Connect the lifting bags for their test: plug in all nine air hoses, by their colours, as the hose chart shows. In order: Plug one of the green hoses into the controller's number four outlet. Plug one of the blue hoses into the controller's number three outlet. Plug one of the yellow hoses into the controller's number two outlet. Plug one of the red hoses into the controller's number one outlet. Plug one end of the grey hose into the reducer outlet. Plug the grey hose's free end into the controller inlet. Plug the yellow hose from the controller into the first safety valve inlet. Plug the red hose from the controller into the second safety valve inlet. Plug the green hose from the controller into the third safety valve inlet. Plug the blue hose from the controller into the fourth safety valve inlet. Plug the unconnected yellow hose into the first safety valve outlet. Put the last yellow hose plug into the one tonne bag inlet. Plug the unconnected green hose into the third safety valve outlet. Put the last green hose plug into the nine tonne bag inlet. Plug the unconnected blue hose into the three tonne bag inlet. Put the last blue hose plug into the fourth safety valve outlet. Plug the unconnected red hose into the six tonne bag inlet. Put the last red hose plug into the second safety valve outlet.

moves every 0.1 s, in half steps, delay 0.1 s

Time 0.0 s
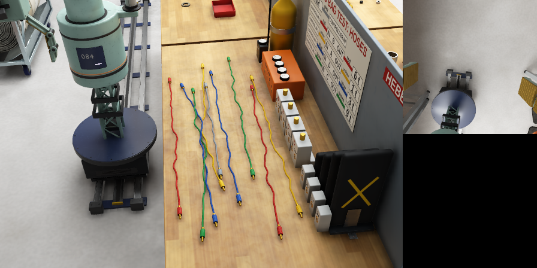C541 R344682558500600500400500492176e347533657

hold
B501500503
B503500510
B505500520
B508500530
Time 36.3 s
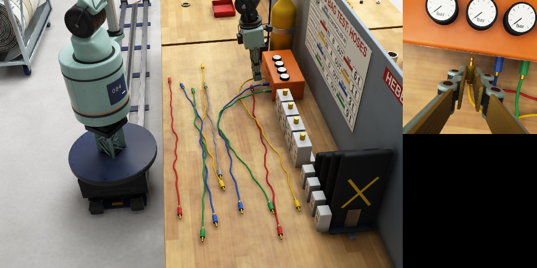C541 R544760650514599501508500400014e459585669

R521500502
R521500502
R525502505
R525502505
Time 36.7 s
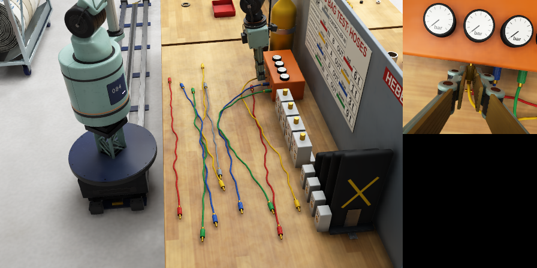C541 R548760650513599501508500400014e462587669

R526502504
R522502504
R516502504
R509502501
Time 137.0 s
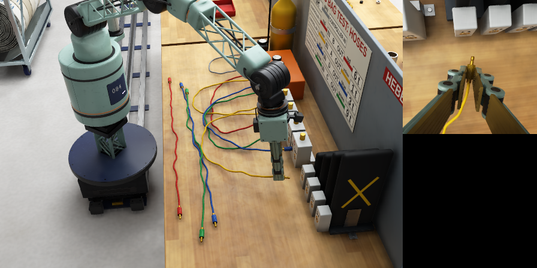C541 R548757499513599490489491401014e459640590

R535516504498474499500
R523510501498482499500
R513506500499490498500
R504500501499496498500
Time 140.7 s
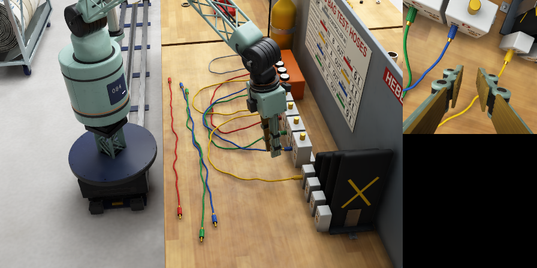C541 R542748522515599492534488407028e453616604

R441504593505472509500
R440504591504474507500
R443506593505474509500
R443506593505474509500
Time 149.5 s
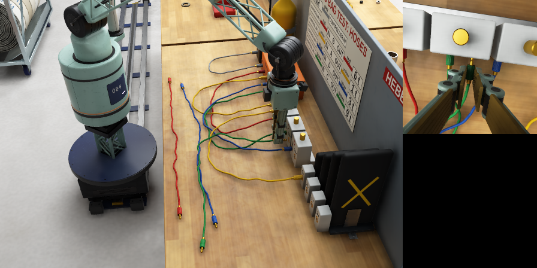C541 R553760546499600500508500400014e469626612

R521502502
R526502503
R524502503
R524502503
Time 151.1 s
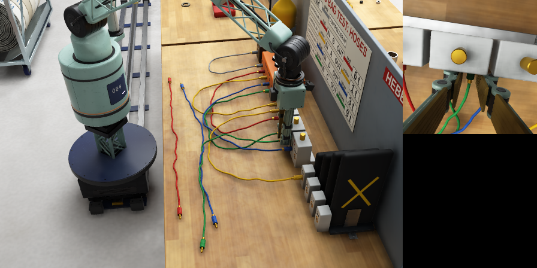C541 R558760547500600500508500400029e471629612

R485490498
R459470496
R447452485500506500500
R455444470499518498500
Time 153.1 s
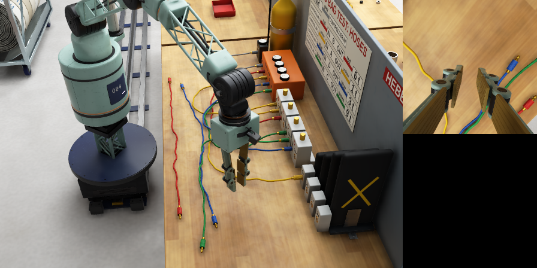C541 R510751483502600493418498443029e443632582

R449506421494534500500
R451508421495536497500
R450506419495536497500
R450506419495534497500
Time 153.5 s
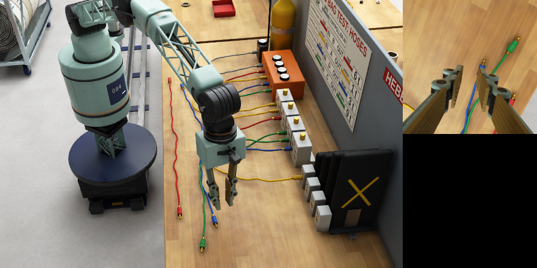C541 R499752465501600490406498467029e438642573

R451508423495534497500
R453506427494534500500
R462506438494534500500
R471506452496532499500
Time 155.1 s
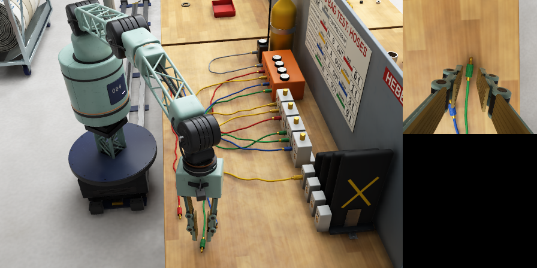C541 R485762445498599486401500511029e431663560

R501530502
R500520500
R502512499
R500504500
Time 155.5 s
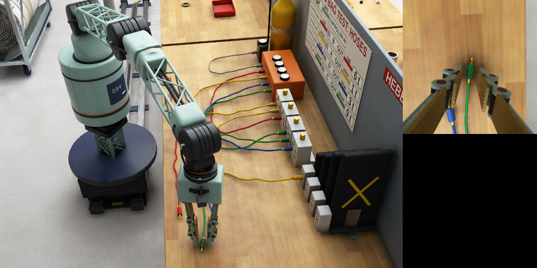C541 R485768445498599486401500511029e432664559

hold
hold
R500500500500500500472
hold
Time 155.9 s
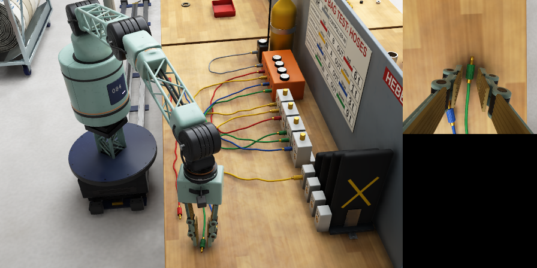C541 R485768445498599486401500511029e432664559

hold
hold
hold
hold
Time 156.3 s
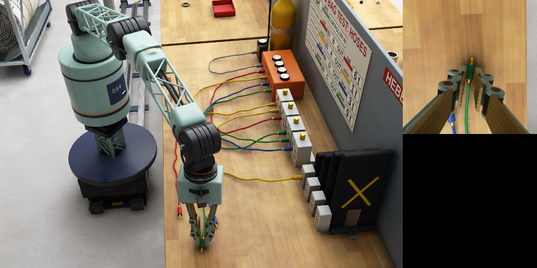C541 R485768445498599486401500511013e432664559

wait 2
R500480500498496501500
R502458499499492502500
R509444503495484506500
R520452504494474508500
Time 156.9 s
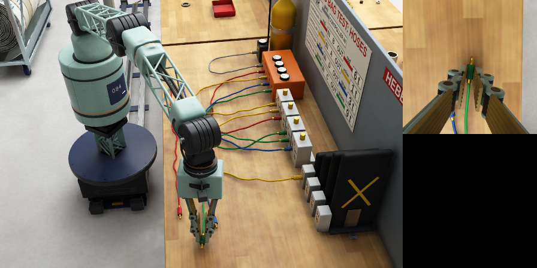C541 R485762445498599485400499507013e432662560

R534458508490470509500
R543472510490468509500
R550486512489466512500
R555490510488466510500
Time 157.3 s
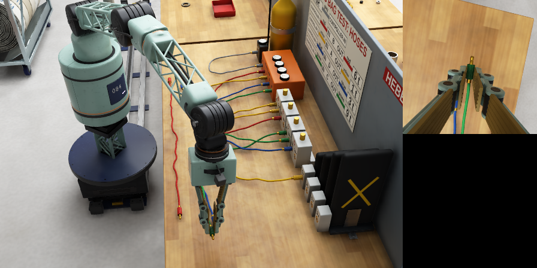C541 R493755447496597478402492483013e436655565

R556494512488466510500
R556500512490466509500
R556502512490466509500
R555504510490466509500
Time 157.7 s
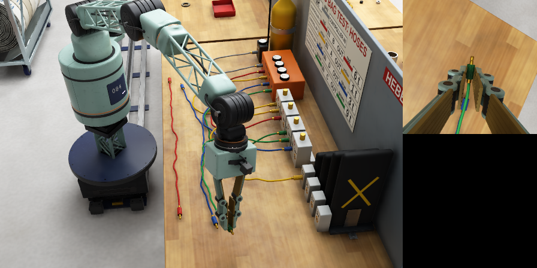C541 R505754449495595470410482459013e443653570

R556504512490466507500
R554504513488466508500
R556502512488466508500
R556502512490466509500
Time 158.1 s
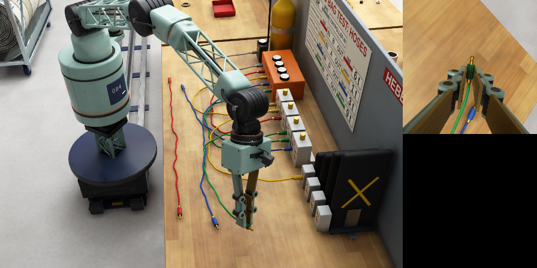C541 R517754452497592462426472439013e449652575

R556502512490466509500
R556500512490464507500
R553502511490464507500
R553504511490466507500
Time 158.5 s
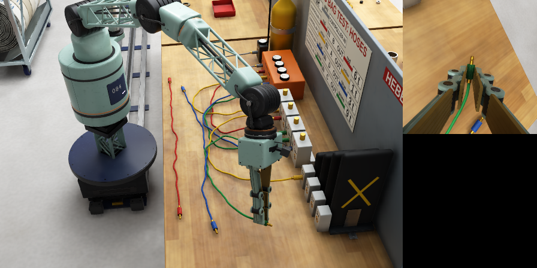C541 R529755454501589455446463424013e455652580

R556506512490466507500
R556506512490466507500
R555508510490466507500
R555510508490466507500
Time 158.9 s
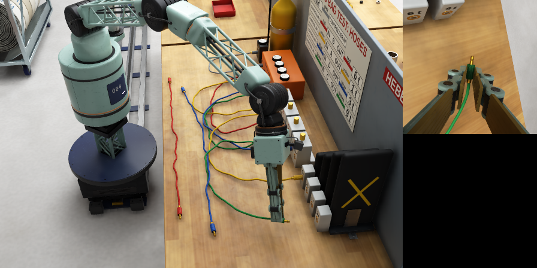C541 R542756457507586450470454416013e459652583

R554512506490464507500
R552516507490466507500
R546514507492470507500
R537512503491474505500
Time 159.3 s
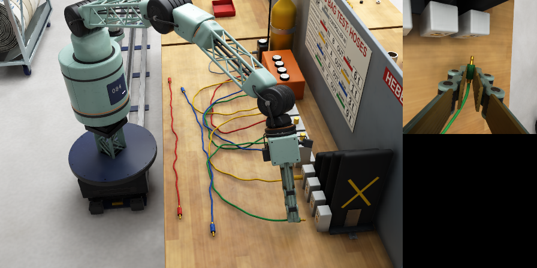C541 R553759458514584447495447415013e463655585

R523508501494482502500
R513504500496488501500
hold
R500500500
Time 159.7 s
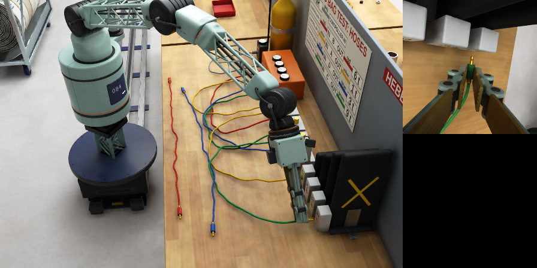C541 R558761459518582446507444418013e465657586

hold
hold
hold
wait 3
R509500501
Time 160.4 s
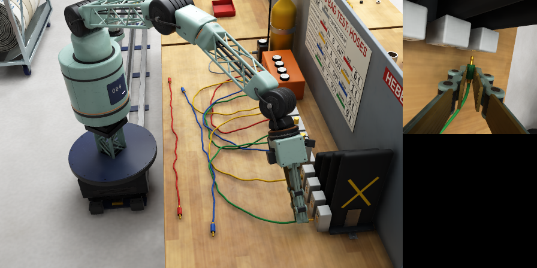C541 R558761459518582446507444418013e464657586

R516500504
R520502504
R521500502
R521500502
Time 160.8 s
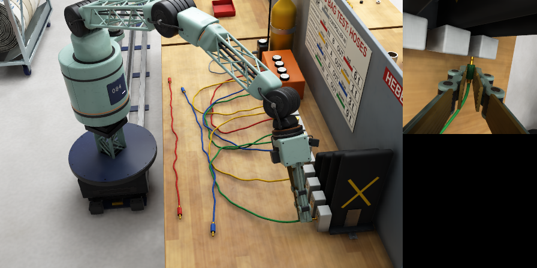C541 R561761459517582446507444417013e466659586

R526502504
R526502504
R525502505
R522502504
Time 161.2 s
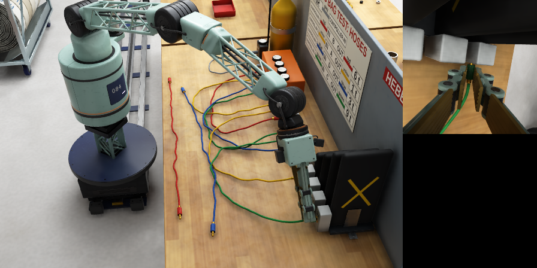C541 R563761459517582446507444417013e468664586

hold
R505502503
R499502502
R496502501
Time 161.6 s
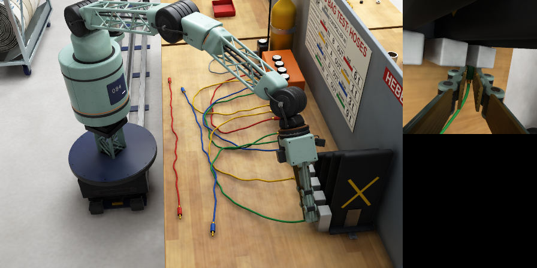C541 R564761459517582445507443418013e469665587

R497500503
hold
hold
hold
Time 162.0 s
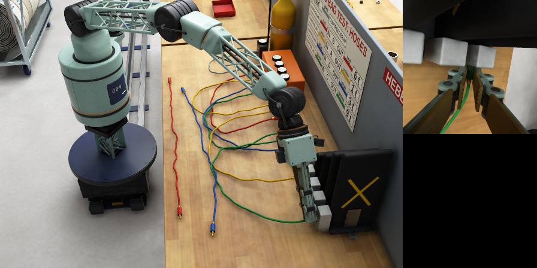C541 R564761459518582445507443418013e468663587

R499500504502498499515
hold
hold
hold
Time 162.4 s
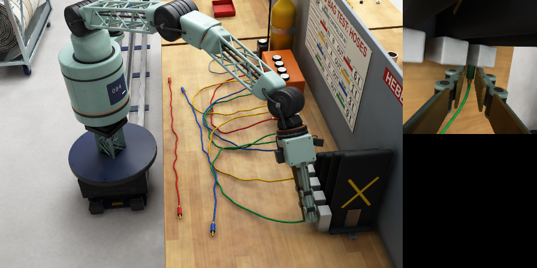C541 R564761459519582446507444417028e468663586

hold
hold
R494492506
R486478515
R475464520502506499500
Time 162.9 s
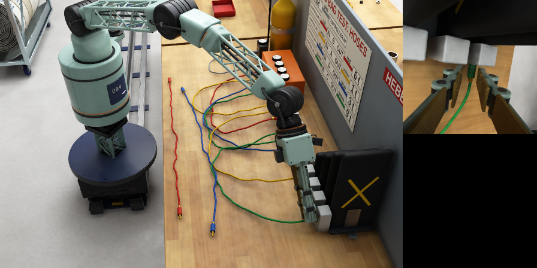C541 R563760460519582446507444418029e467661587

R468464520507518496500
R463474515508526493500
R457480509510532493500
R453484504512534492500
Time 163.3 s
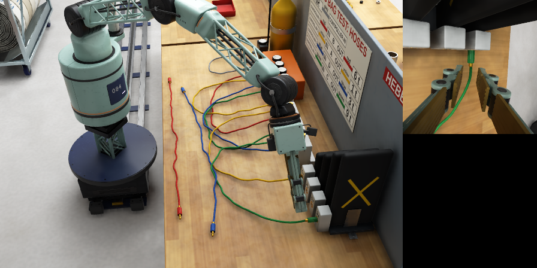C541 R555752464514583446489447416029e464647590

R450492501513534494500
R448496499513534494500
R449498497512534492500
R448500493512534492500
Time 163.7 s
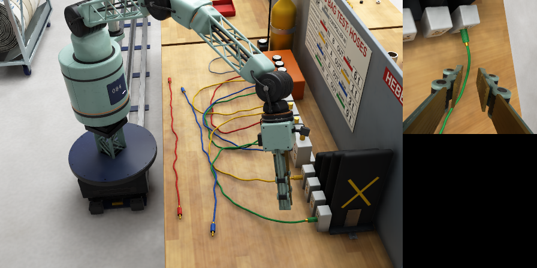C541 R545751464508586450468455417029e461645589

R450504492512534492500
R451506492512534492500
R450504492510534493500
R450504492510534493500
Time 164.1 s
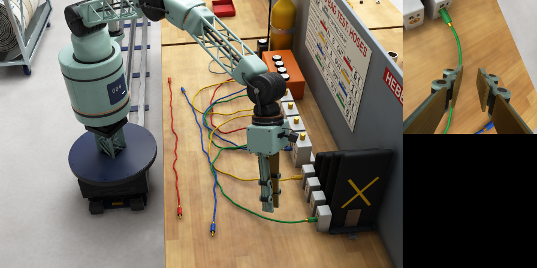C541 R534752463503590456444465425029e457644586

R450504494510534493500
R451504492512534492500
R450504492512534492500
R450502492510532493500
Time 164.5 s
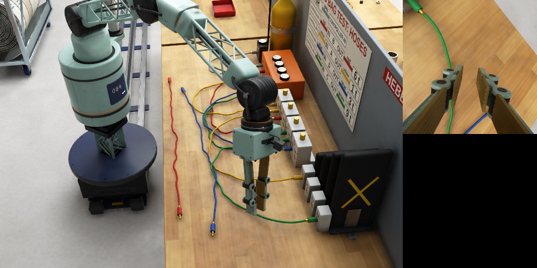C541 R523752461498593463424474440029e453644582

R452502494510532493500
R451504492512534492500
R450506492512534492500
R450504492510532491500
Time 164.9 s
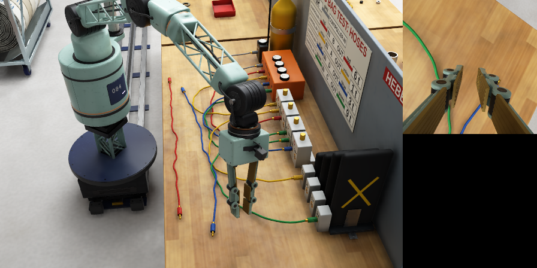C541 R513753460496596471410484459029e448645578

R450502492510532491500
R452502494512532490500
R451504492512532492500
R453502491510532493500
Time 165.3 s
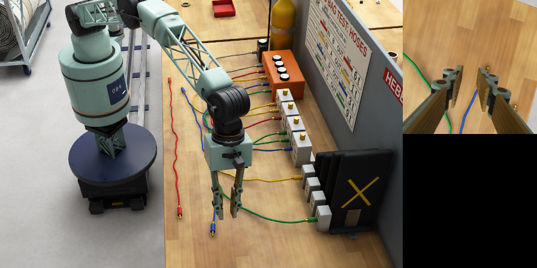C541 R502754459497598478402493482029e441645574

R456504494510530493500
R465502496508524493500
R479502498507516496500
R489502499504510499500
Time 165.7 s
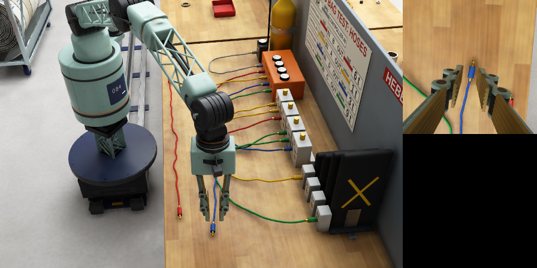C541 R494754457499599485400499502029e435645569

R496502499
hold
hold
hold
R501518504
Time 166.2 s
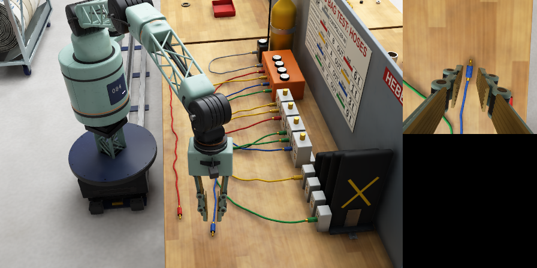C541 R493754457499599486400500505029e435646569

R501536510
R501546510
R500540506
R499536502
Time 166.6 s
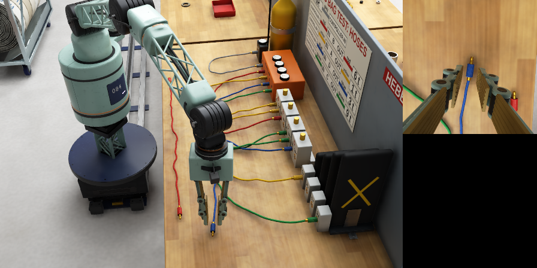C541 R493762459499599486400499505029e435647569

R499532502
R500520500
R500512500
R500506500
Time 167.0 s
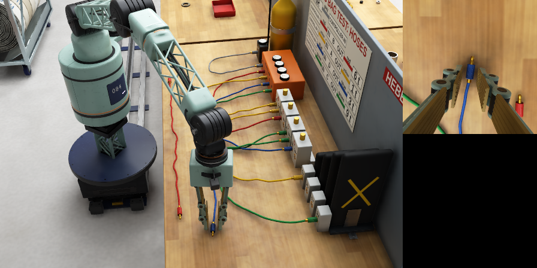C541 R493768459499599486400499505029e436649568

hold
R500500500500500500472
hold
hold
hold
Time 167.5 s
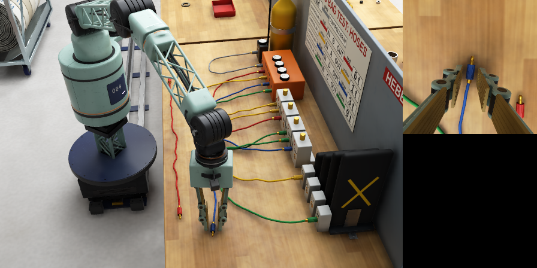C541 R493768459499599486400499505027e436649568

hold
hold
hold
hold
R500480500500496500500
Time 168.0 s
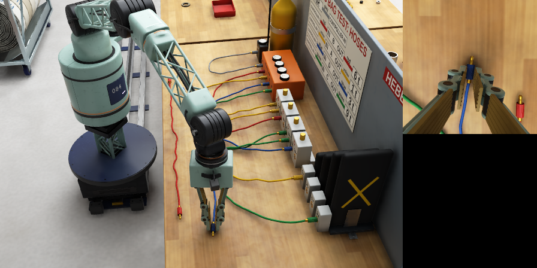C541 R493768459499599486400499505014e436649568

R501458502500492500500
R508444506498484501500
R517450509497474503500
R530458516497466505500
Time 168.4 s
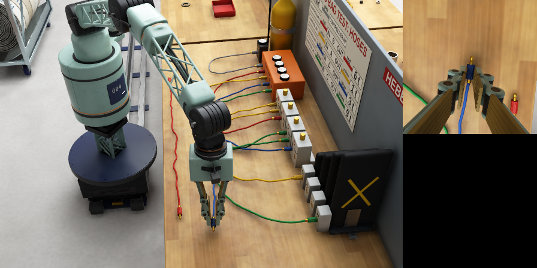C541 R493761460500599485400500498013e435644570

R540470521497464505500
R547482523495464506500
R552488526495464506500
R552494526495464504500
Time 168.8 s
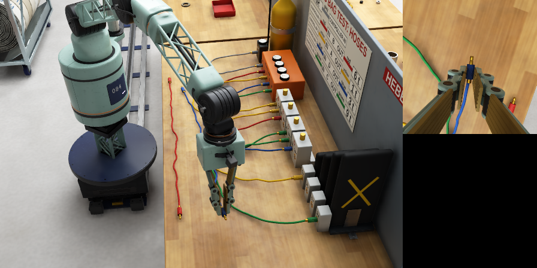C541 R501754464501598482404496472014e439640574

R550500527497464503500
R550502527497464503500
R550504527497464503500
R552502528494462502500
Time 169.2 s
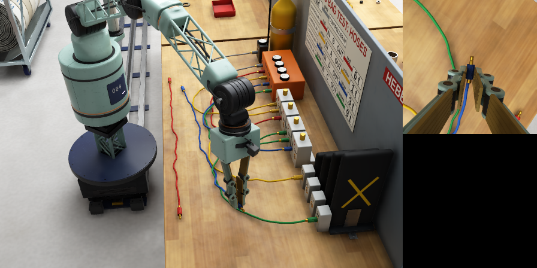C541 R513753469502598480416491447014e444639579

R552500528494462502500
R550500527497464503500
R550502527497464503500
R550502527497464503500
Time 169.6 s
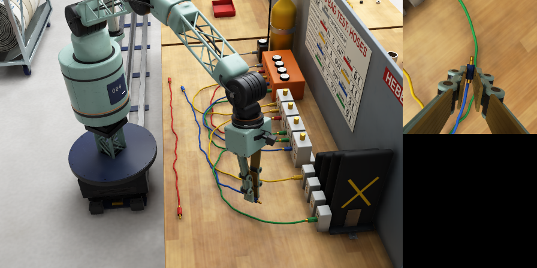C541 R524754475506597477435486425014e449638583

R552502526497464503500
R554504525497464503500
R553508522494462502500
R552508520494462502500
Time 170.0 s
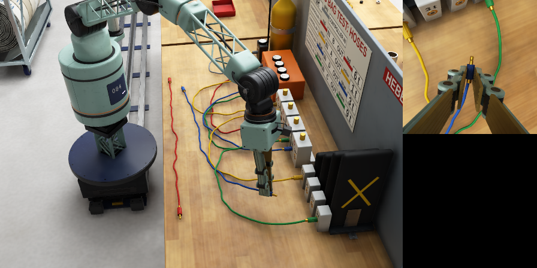C541 R535754481508597477458482411014e454639586

R554510519496464501500
R553514517497464503500
R552516511494464502500
R544518507496468501500
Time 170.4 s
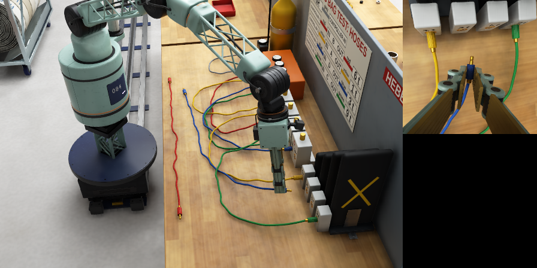C541 R547757485512597477486479403014e459644588

R537516503496474501500
R523510501498482499500
R511506501498488499500
R504502499
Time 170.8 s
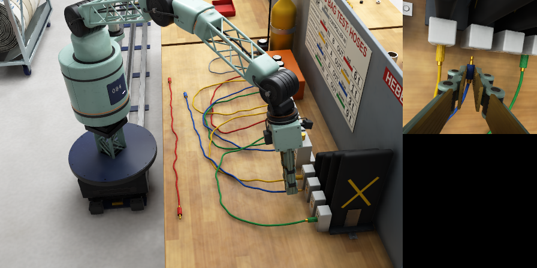C541 R555760486515596477506476403014e463650588

hold
hold
R498498501
hold
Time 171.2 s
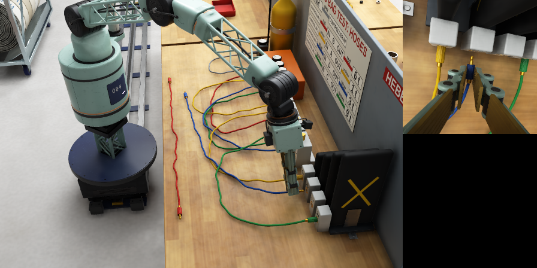C541 R556760486516596477508476403014e463650588

hold
hold
hold
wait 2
R508500500
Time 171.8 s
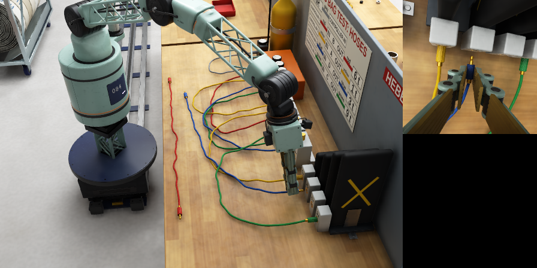C541 R555760486516596477508476403014e463649588

R517500501
R520502502
R521500500
R521500502
